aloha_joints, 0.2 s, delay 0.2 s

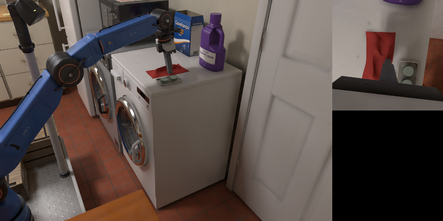R joints -98 40 39 -2 90 10, 157 849 118, 0 17 -98, 100 -5 0, 0. Camera 1254 238 664, -75 40 -53, 47 88 0
[-1.703, 0.704, 0.683, -0.029, 1.578, 0.180, 0.00]

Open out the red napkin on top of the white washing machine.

[-1.703, 0.700, 0.696, -0.029, 1.570, 0.180, 0.00]
